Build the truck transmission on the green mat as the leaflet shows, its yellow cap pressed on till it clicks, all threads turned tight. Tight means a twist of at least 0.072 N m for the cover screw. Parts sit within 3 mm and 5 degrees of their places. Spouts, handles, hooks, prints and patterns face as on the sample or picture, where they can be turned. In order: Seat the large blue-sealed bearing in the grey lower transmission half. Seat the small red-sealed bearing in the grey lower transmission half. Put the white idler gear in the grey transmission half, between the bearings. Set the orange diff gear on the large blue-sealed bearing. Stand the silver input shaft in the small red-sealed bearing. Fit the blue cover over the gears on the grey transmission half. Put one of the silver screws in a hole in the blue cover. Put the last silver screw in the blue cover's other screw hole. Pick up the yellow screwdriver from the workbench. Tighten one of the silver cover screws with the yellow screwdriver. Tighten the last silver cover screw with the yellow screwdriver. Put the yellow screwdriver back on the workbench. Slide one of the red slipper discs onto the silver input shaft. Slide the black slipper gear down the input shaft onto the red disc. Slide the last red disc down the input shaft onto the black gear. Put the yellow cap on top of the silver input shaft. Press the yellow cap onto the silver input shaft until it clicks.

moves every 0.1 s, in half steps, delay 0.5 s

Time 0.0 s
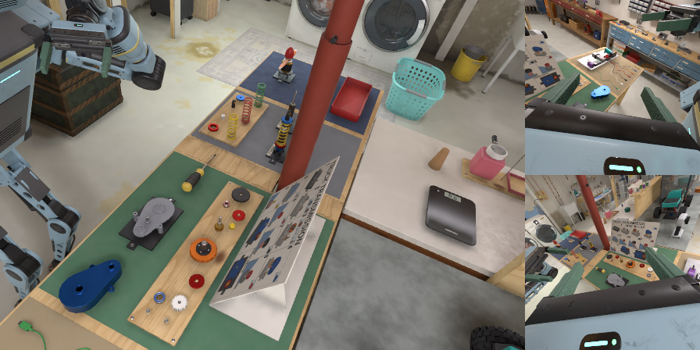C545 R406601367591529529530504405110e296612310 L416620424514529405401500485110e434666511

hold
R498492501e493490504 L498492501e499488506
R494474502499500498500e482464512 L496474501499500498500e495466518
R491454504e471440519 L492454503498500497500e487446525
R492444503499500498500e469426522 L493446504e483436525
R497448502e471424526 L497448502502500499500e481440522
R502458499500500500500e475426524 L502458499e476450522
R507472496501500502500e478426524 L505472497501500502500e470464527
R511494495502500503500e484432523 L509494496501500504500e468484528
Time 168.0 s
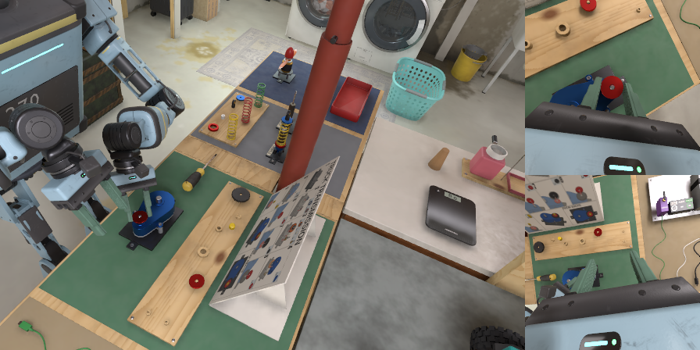C545 R452655354547587484468500405060e367620314 L452703391523585452410500456038e451683489

hold
hold
L500502500500500500512
hold
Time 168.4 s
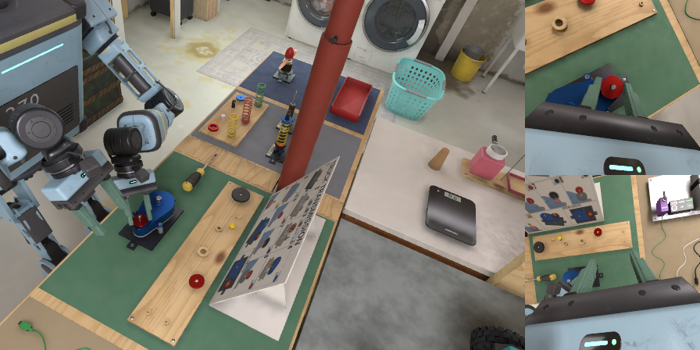C545 R452655354547587484468500405060e367620314 L452707392523585452410500456038e450684490

hold
hold
L500494500
L500484500
L509470505500498500526
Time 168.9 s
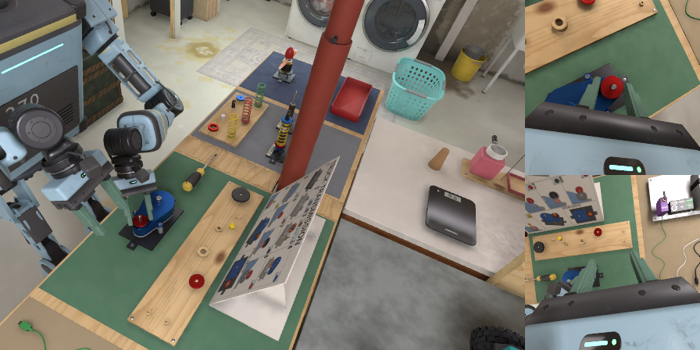C545 R452655354547587484468500405060e367620314 L452707392523585452410500456050e450684490

L526454515503494500500
L547458528503490500500
L569478542501486502500
L581498550501484502500
L584508555500484500500
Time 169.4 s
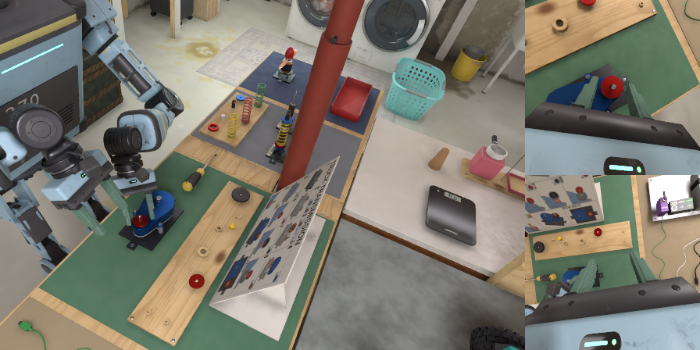C545 R452655354547587484468500405060e367620314 L452706392523585452410500456050e450683490

L584512555500484500500
L585514552500482500500
L585514552500482500500
L585514552500484500500
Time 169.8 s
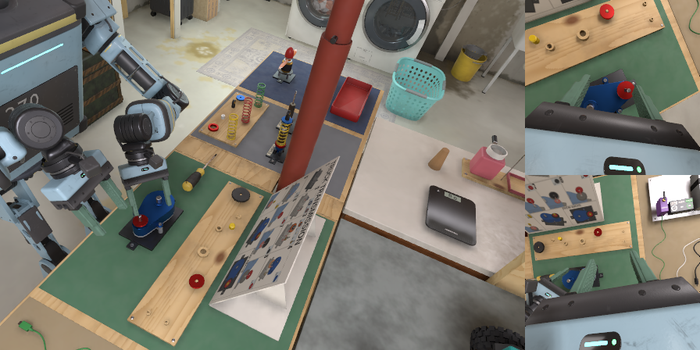C545 R452655353547587484468500405060e367620314 L464698399527585455414500448076e456679496

L585514552502484499500
L585512552502482499500
L585512552499482498500
L583512553499482498500
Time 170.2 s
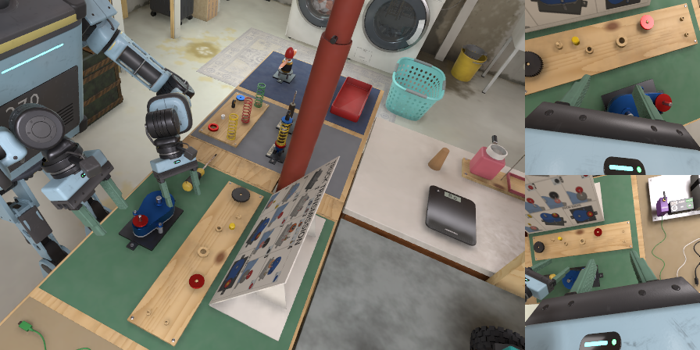C545 R452655354547587484468500405060e367620314 L483701411532585459422500438076e458677507

L579516551499484498500
L573520544499486498500
L551528530499490498500
L526530515
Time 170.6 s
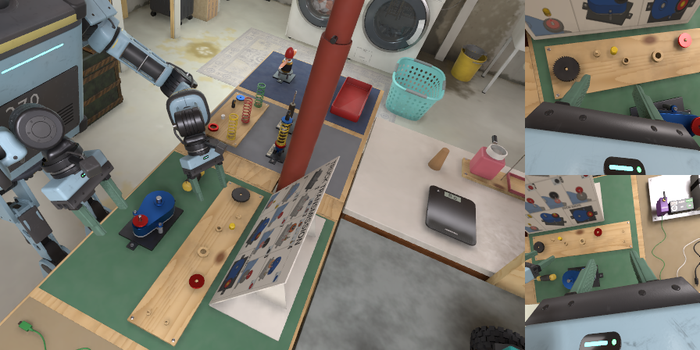C545 R452655354547587484468500405060e367620314 L499703421537586464429500429076e459676512

L507524505
L500512500
hold
hold
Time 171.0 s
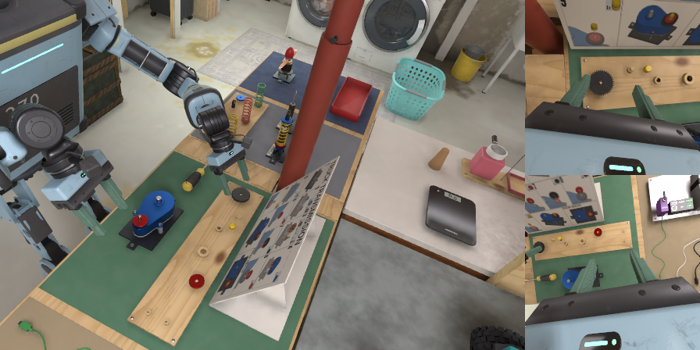C545 R452655354547587484468500405060e367620314 L518708433542585468439500420076e459674517

hold
hold
L498512501
L498526501500498500500
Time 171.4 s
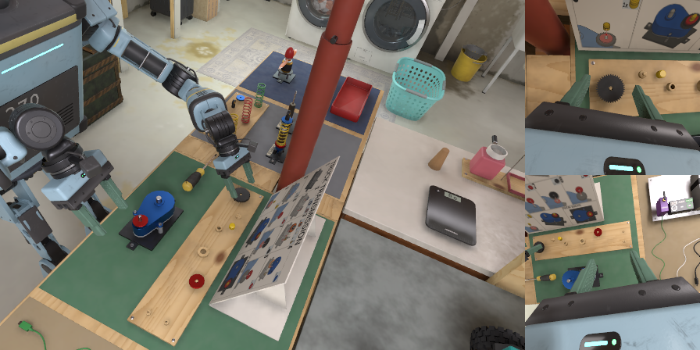C545 R452655354547587484468500405060e367620314 L520712434543585468440500420076e459675517

L498534501
L499530498500500500468
L500518500
L500508500
hold
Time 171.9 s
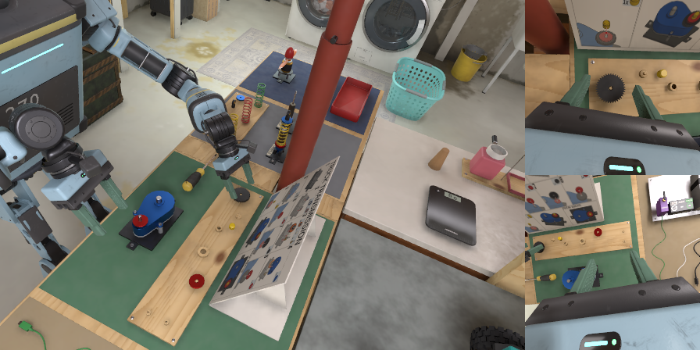C545 R452655354547587484468500405060e367620314 L520715434543585469441500420076e458676517

hold
L498486501
L495466497
L476452484500502500500
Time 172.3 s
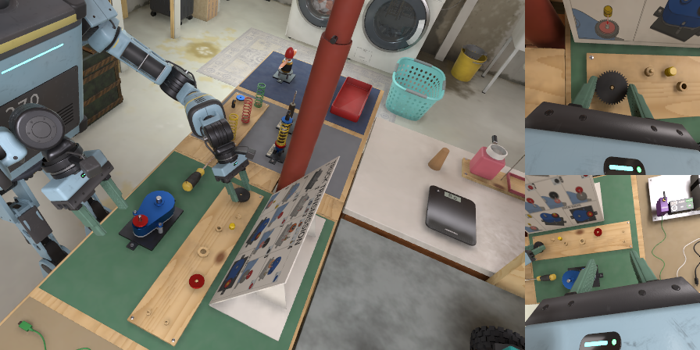C545 R452655354547587484468500405060e367620314 L520719434543585469441500420054e457678517

L450452468500506500500
L428460454501508502500
L413470445501508502500
L407476442500508500500
L407476442500510500500
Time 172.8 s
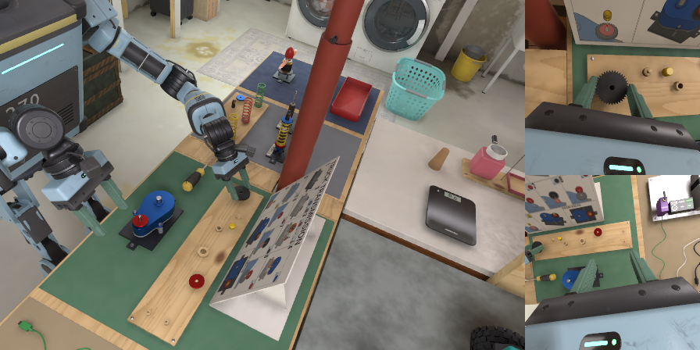C545 R452655354547587484468500405060e367620314 L519714433543585469440500420054e458676517

L407476442500510500500
L409476440501510502500
L410476442501510502500
L410474442500510500500e495496444
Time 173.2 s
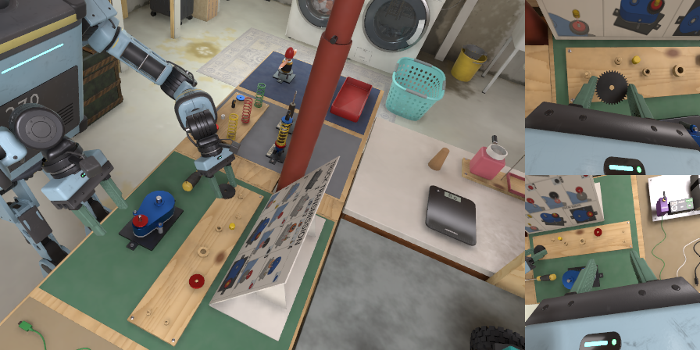C545 R452655353547587484468500405060e367620314 L502706423541585466436500423054e457678512

L407474442500508500500e509474445
L407476442498508501500e515462443
L413482445498510501500e512460443
L422490450500510500500e508464447
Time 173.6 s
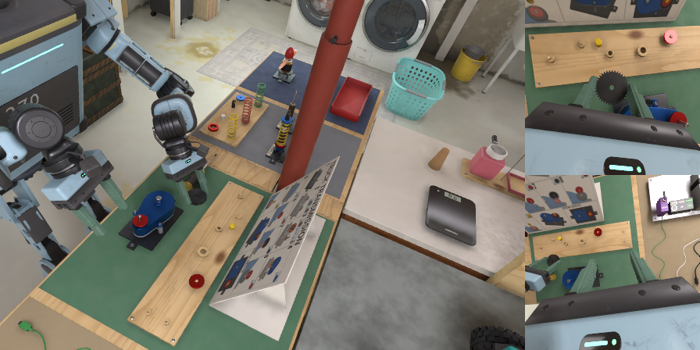C545 R452655354547587484468500405060e367620314 L481701410538585464430500428054e456679501

L449508467e506472466
L479526487e502492490
L496520498
L500508500
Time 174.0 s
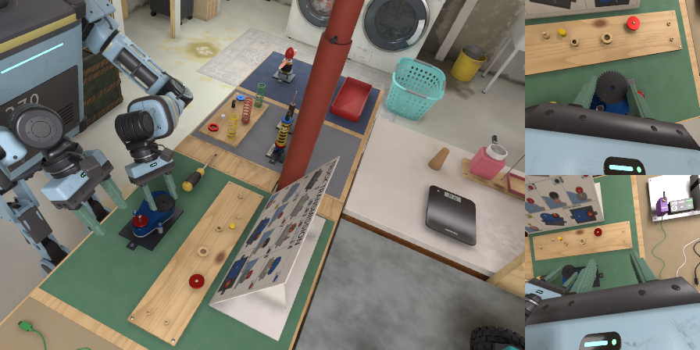C545 R452655354547587484468500405060e367620314 L461695397535585461426500433054e458672488

hold
L500500500
L501502502
L503506503
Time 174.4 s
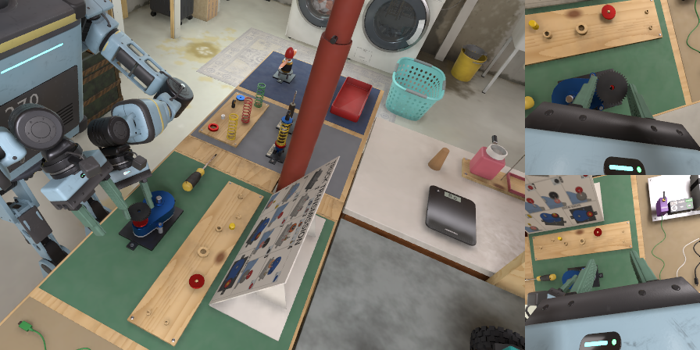C545 R452655353547587484468500405060e367620314 L452698391534585460424500436054e459669484

L502512506
hold
hold
hold
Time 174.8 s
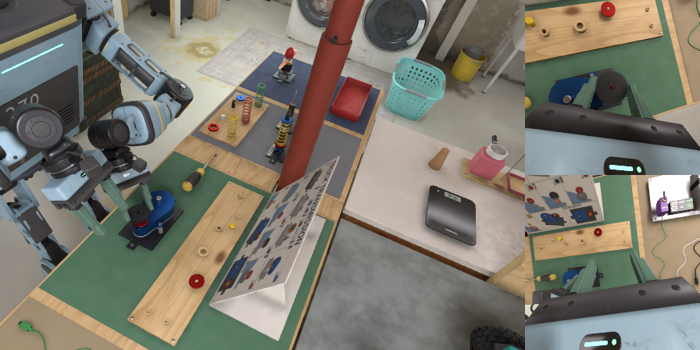C545 R452655353547587484468500405060e367620314 L452698391534585460424500436054e459669483

hold
L499504498
L499510498
L499516498
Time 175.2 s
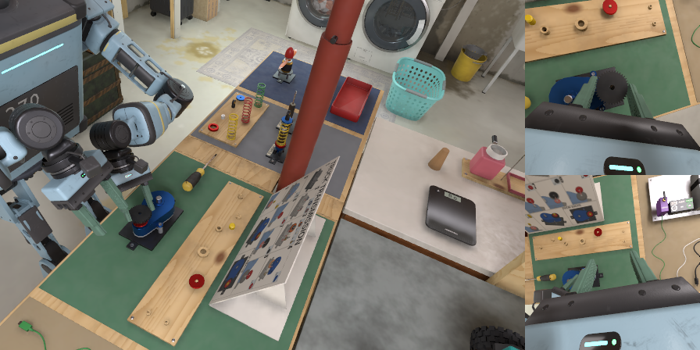C545 R452655354547587484468500405060e367620314 L452700392534585460424500436054e459670485

L500520500
L501522502
L500520500
L500512500
hold
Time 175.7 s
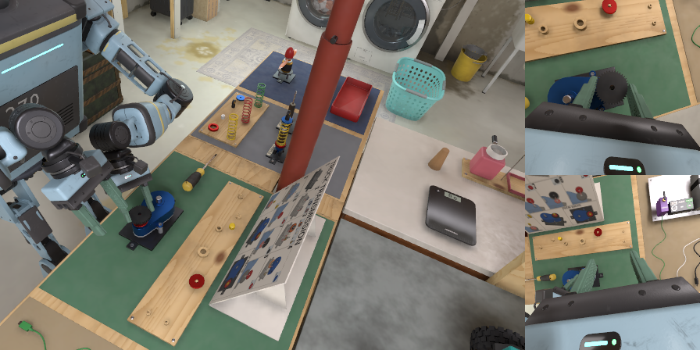C545 R452655353547587484468500405060e367620314 L452701392534585460423500436054e458671485

hold
L500504500500500500514
hold
hold
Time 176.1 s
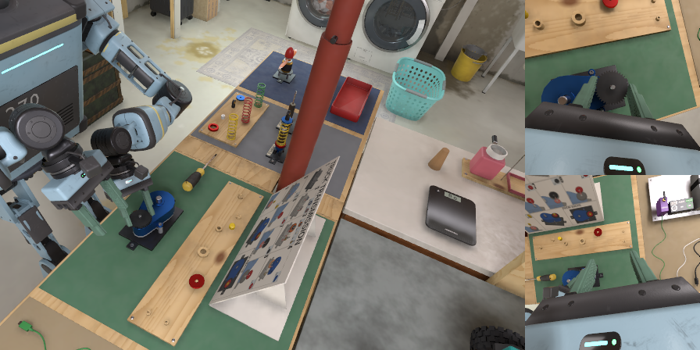C545 R452655354547587484468500405060e367620314 L452705392534585459423500436054e457673486

hold
R501502502500500500496 L500496500
R510512502500498500500 L500486500
R521526501 L504474505
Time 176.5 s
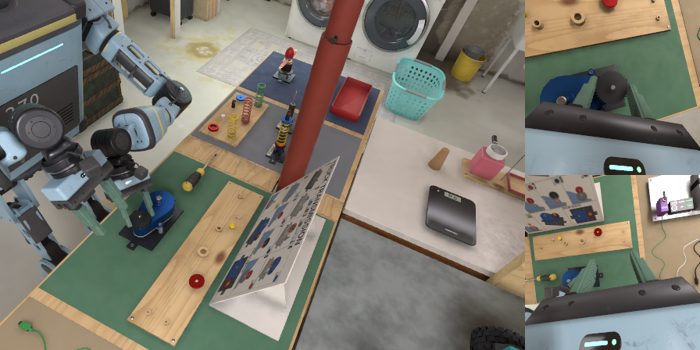C545 R452655354547587484468500405060e367620314 L452705392534585459423500436055e457673486

R538544502500496500500 L521466522501498502500
R552560506500494500500 L541466544501494502500
R560572507499492498500 L559480565501492502500
R563576507499490498500e538532518 L568492576501492502500
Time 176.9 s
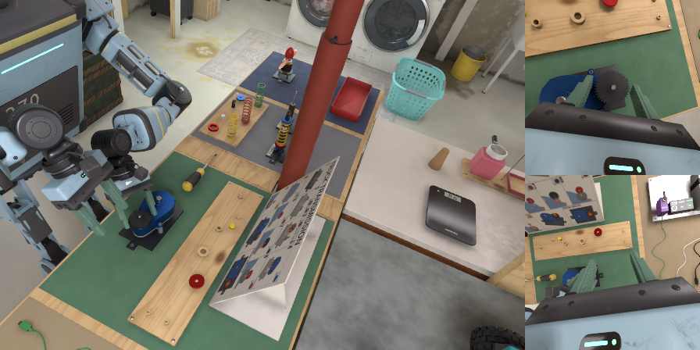C545 R452655354547587484468500405056e368621315 L452705392534585459424500436068e457672486

R566578508502492499500e541530521 L571498579501490502500
R566578508500492497500 L571498579501490502500
R565580506499492498500 L567500574503492503500
R565578506500492497500 L561498567501492502500
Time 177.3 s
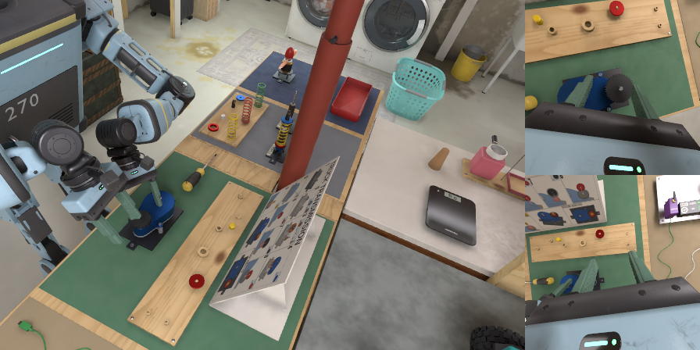C545 R461666354547587486471500404056e375627317 L458698398535585461425500433068e461669494

R565578506500492497500 L548498551501492502500
R565578506499492498500 L531498534
R559574505499492498500 L516500516502498499500
R548572504500494497500
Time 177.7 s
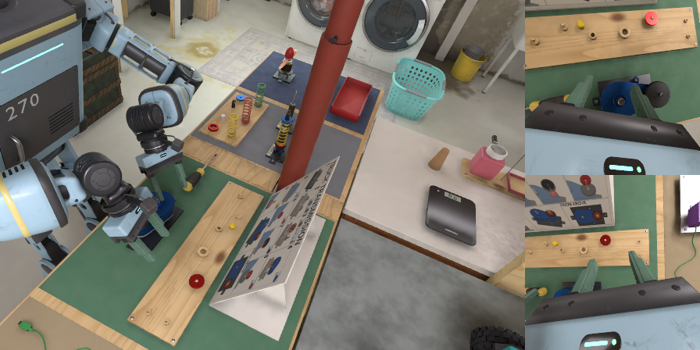C545 R475684356549587489478500403056e384634322 L474698416536586464430500428068e464667512

R528556503 L500500500
R510538500
R503518500
R500508500500500500500
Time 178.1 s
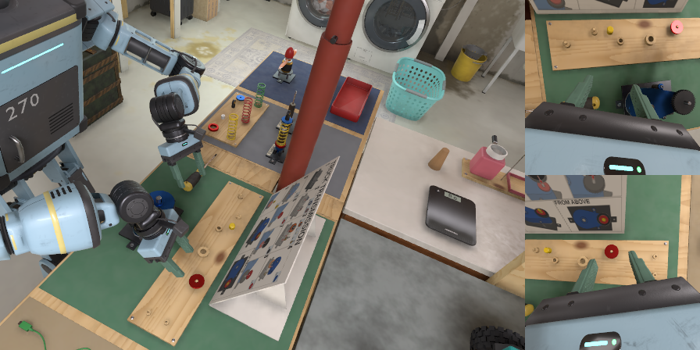C545 R489702357550586491484499401056e394643331 L483697426537587466433499426068e464665520

hold
hold
R500512500e501498502
R500524497
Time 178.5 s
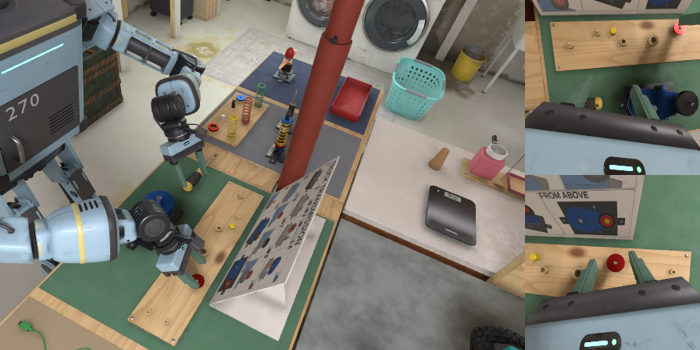C545 R494712358551586492486500401056e396648335 L483697426537587467433500425068e464665519

R500528497
R502526499500500500472
R500516500
R500508500
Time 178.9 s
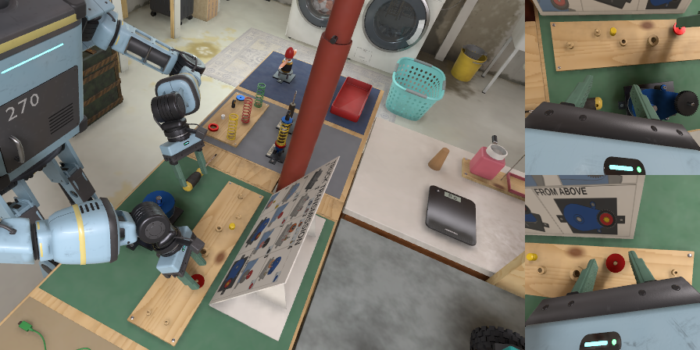C545 R494713358551586492486500401056e396648335 L483697426537587467433500425068e464665519

R500502500
hold
hold
hold
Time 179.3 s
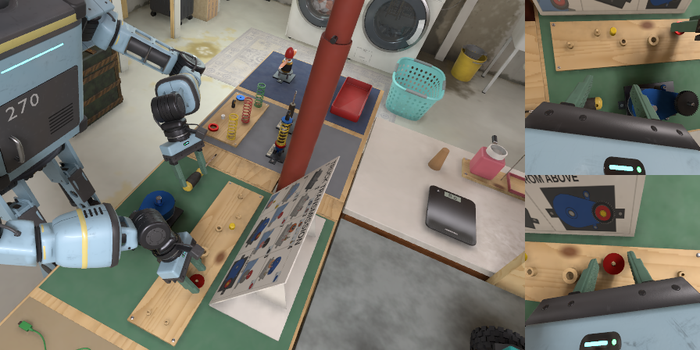C545 R494719357551586492486500401045e397650336 L483697426537587467433500425068e464665519

hold
R500486500
R497470503
R483454514500498500500
R463452528501496502500
R446456542500494500500
R434466552500494500500
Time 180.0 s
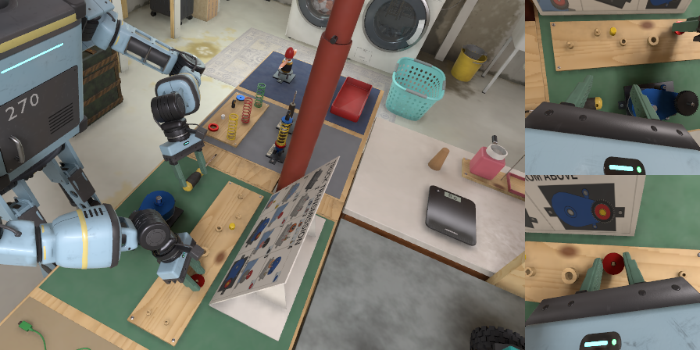C545 R494719357551586492486500401037e397651336 L483697426537587467433500425068e464665519

R431472558500494500500e477484475
R431470558501494502500
R431470558500494503500
R431468558500494500500
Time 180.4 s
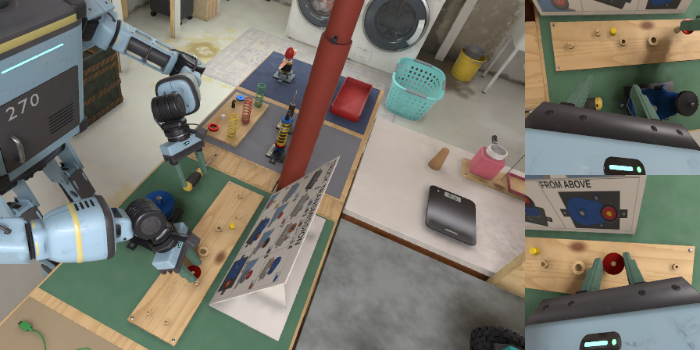C545 R489709362551586494488500401037e392646331 L483697426537587467433500425068e464665519

R431470558500494500500
R432472556500494500500e496488495
R437480552500494500500
R445492546501494502500
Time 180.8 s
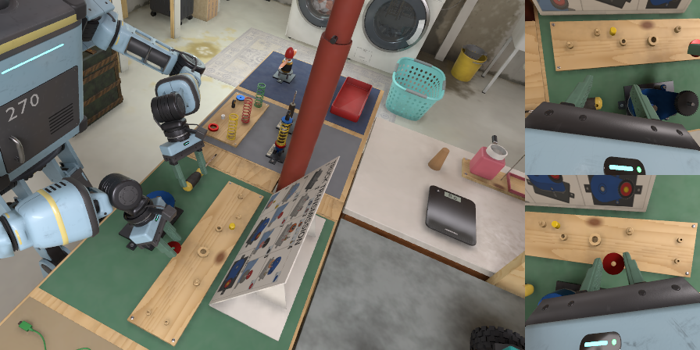C545 R474702374551586496492500400037e388643326 L483697426537587467433500425068e464665519

R466510528
R488522510
R498518501
hold
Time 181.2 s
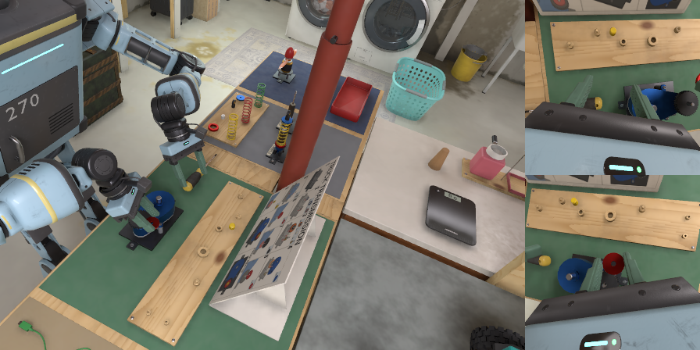C545 R459695387552585498497500400037e386641325 L483697426537587467433500425068e464665519

hold
hold
R501508502
R504514502
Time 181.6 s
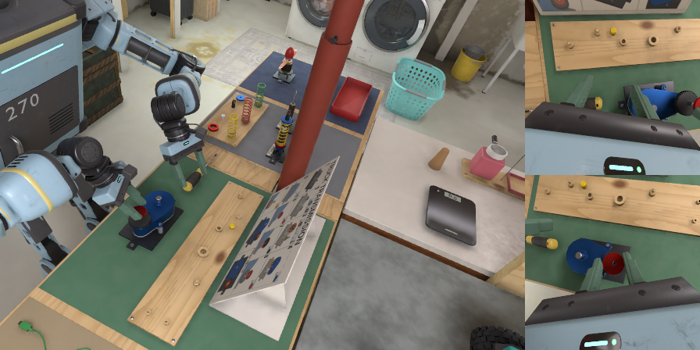C545 R452698392551586500499501400037e386644325 L483697426537587467433500425068e464665519

R503514500
R500512500
R500516500
R500518500
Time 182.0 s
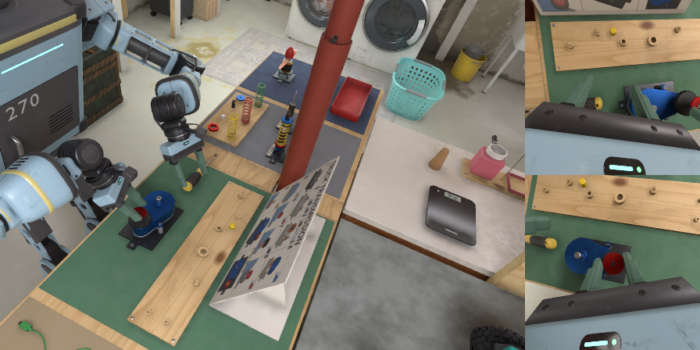C545 R453698392551586500499501400037e386644325 L483697426537587467433500425068e464665519

R500512500
hold
R500502500
hold
